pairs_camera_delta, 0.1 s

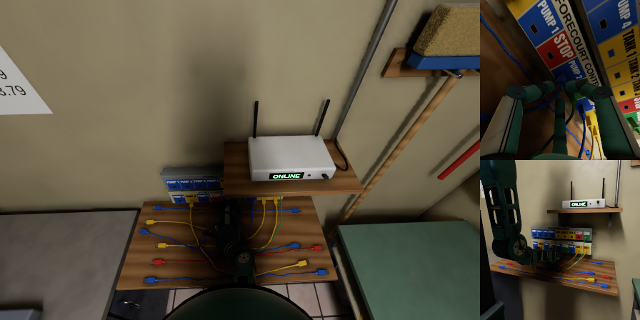R -50 217 866, -4 -66 75, 86 -40 -31, 26, tips 0 -20 152, 18 10 152, -20 12 153. Base. Camera 1733, 0 -68 -73

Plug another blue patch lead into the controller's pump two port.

position x=+0 y=-1 z=+0 rotation rx=+0.1 ry=+0.0 rz=+0.0 grip=-9 thumb thumb_x=+0 thumb_y=+5 thumb_z=+0 index index_x=-3 index_y=-2 index_z=+0 middle middle_x=+4 middle_y=-3 middle_z=+0 | base forward=+0 left=+0 turn_left=+0.0
